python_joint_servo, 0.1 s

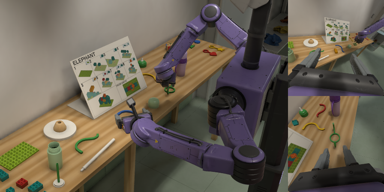R joints 121 19 36 108 57 100 118, 483 -261 106, 15 -69 -71, -96 -27 6, 44. L joints 83 127 92 136 -9 -48 122, 385 326 286, 63 -71 -32, -72 -68 10, 94. Torso joints 688. Base. Camera -182 1403 1120, 37 -77 -52, -89 -46 4
right.servo_j([2.105, 0.337, 0.632, 1.878, 0.990, 1.748, 2.067])
right.gripper.move(0.044)
left.servo_j([1.447, 2.218, 1.614, 2.371, -0.161, -0.833, 2.137])
left.gripper.move(0.094)
torso.move(0.688)
base.move(0.000, 0.000, 0.000)

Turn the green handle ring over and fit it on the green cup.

right.servo_j([2.084, 0.310, 0.623, 1.866, 0.956, 1.765, 2.151])
